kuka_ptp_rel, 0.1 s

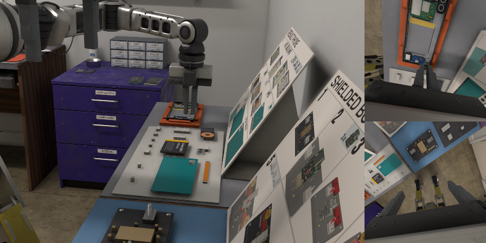R joints 122 20 -86 89 -59 104 -106, 384 -42 285, 0 0 -100, 0 -100 0, 110. L joints 62 93 -65 105 91 -87 -57, 342 477 41, 0 0 -100, 94 35 0, 8. Torso joints 352. Base. Camera 811 -517 394, -42 85 -33, 89 45 3

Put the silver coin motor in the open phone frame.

L: PTP_REL {A1 -0.38, A2 0.12, A3 -0.36, A4 -0.40, A5 -0.06, A6 0.73, A7 -0.50}
L: GRIP(0.2)
